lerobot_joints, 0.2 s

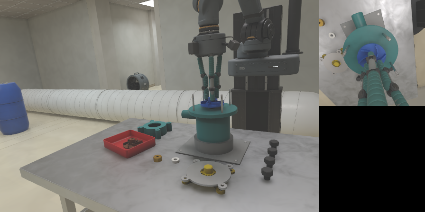R joints -17 34 24 116 -12 48 36, 520 -48 954, 0 1 -100, -91 -41 0, 21. Torso joints 777. Camera 1204 192 1104, -81 -54 -23, -54 84 -9
{"j1.pos": -16.7, "j2.pos": 33.7, "j3.pos": 23.5, "j4.pos": 115.7, "j5.pos": -12.1, "j6.pos": 47.8, "j7.pos": 36.1, "grip.pos": 17, "t1.pos": 776.6}

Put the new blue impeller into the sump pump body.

{"j1.pos": -16.9, "j2.pos": 33.9, "j3.pos": 24.3, "j4.pos": 116.1, "j5.pos": -11.8, "j6.pos": 46.5, "j7.pos": 36.5, "grip.pos": 9, "t1.pos": 776.6}
